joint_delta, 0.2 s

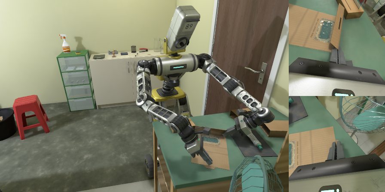R joints 65 15 -44 46 -111 64 -46, 686 -109 33, 42 50 -75, 84 -54 11, 4. L joints 69 10 -48 28 -87 104 -106, 532 86 19, -40 -63 -67, -84 54 0, 1. Torso joints 339. Base. Camera 1185 -507 638, -87 22 -44, 26 96 -4

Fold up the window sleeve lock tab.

R514487525425534470419503 L499497499495497495498499 B500500500
